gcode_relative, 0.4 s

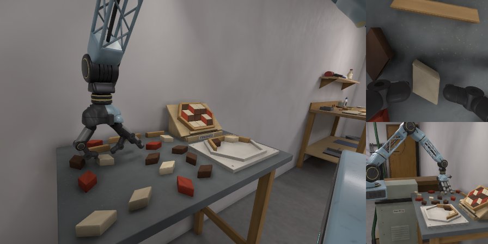R 733 151 32, 1 0 -100, 4 -100 0, 40, tips 0 -33 158, 30 124 157, 0 31 160, -30 124 157. Base. Camera 183 343 295, 68 -69 -24, -70 -71 7

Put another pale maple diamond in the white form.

G91 G1 X0.3 Y0.0 Z-5.6 A0.0 B0.0 C0.0 S39.9
